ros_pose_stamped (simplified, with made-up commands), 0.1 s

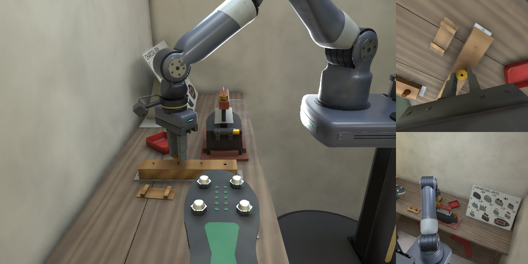R 558 276 66, 0 0 -100, 71 -70 0, 26. Base. Camera 452 925 412, 7 -91 -40, -100 -7 -4
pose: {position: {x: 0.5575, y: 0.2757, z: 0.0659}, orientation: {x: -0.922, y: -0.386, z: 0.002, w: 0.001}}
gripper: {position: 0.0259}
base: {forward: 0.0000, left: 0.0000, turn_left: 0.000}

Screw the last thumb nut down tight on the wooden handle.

pose: {position: {x: 0.5529, y: 0.2648, z: 0.1014}, orientation: {x: -0.903, y: -0.430, z: 0.002, w: 0.000}}
gripper: {position: 0.0000}
